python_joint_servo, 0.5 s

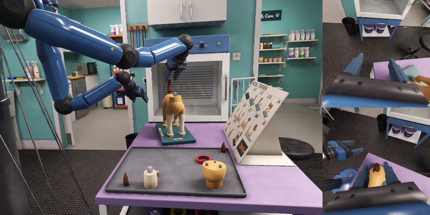R joints -21 61 45 -140 95 -72, 662 161 290, -11 64 -76, 98 19 1, 43. L joints -6 0 118 -40 -86 -132, 519 316 158, 47 60 -64, 79 -62 0, 73. Torso joints 704. Base. Camera 286 -963 393, 26 94 -22, 96 -28 -4
right.servo_j([-0.368, 1.068, 0.788, -2.444, 1.665, -1.257])
right.gripper.move(0.043)
left.servo_j([-0.098, 0.000, 2.061, -0.701, -1.509, -2.298])
left.gripper.move(0.073)
torso.move(0.704)
base.move(0.000, 0.000, 0.000)

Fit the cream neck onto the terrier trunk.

right.servo_j([-0.307, 0.736, 1.380, -2.393, 1.595, -1.272])
